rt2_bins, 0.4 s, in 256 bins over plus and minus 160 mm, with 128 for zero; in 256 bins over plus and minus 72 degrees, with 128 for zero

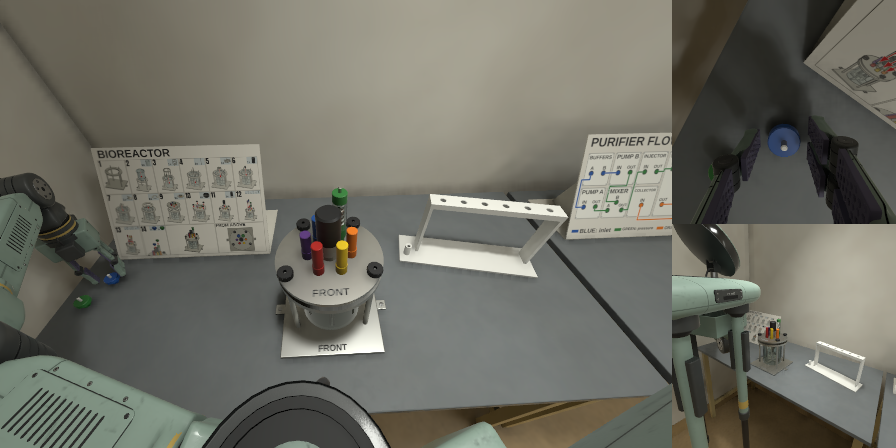R 782 388 820, 0 -1 -100, 27 -96 1, 44. Base. Head -21 45. Camera 233 -29 1351, 67 -25 -70, -35 -94 0

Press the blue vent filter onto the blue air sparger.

0 128 128 119 128 128 128 162 128 128 128 128 128
